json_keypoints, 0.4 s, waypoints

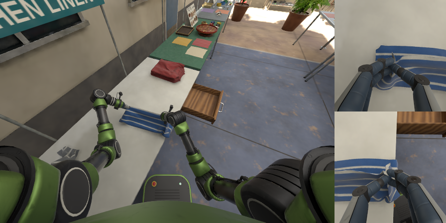R 533 -15 909, 42 -14 -90, -31 -95 0, 0, tips 0 -8 144, 12 0 146, -12 1 145. L 646 330 909, 42 -13 -90, -31 -95 0, 0, tips 0 7 142, 12 0 145, -12 -2 145. Base. Head 0 55. Camera 106 1 1620, 57 0 -82, 0 -100 0
{"right": {"points": [483.0, 1.4, 1016.4, 536.2, -5.5, 908.6, 529.9, -24.5, 908.6], "thumb": [0.0, -7.8, 144.2], "index": [11.5, 0.4, 146.3], "middle": [-11.5, 0.6, 144.8]}, "left": {"points": [596.0, 345.9, 1016.4, 643.1, 320.2, 908.5, 649.3, 339.2, 908.6], "thumb": [0.0, 6.8, 141.7], "index": [11.5, -0.1, 144.8], "middle": [-11.5, -2.1, 145.3]}, "base": [0.0, 0.0, 0.000], "head": [0.000, 0.959]}

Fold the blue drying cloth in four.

{"right": {"points": [486.2, 1.6, 1014.7, 539.0, -5.4, 906.8, 532.7, -24.4, 906.7], "thumb": [0.0, 22.7, 124.5], "index": [11.5, -24.3, 130.9], "middle": [-11.5, -20.6, 132.0]}, "left": {"points": [599.3, 346.0, 1014.4, 646.0, 320.3, 906.4, 652.2, 339.4, 906.5], "thumb": [0.0, -17.3, 126.7], "index": [11.5, 20.4, 131.8], "middle": [-11.5, 20.6, 131.5]}, "base": [-0.4, 0.2, 0.000], "head": [-0.001, 0.957]}
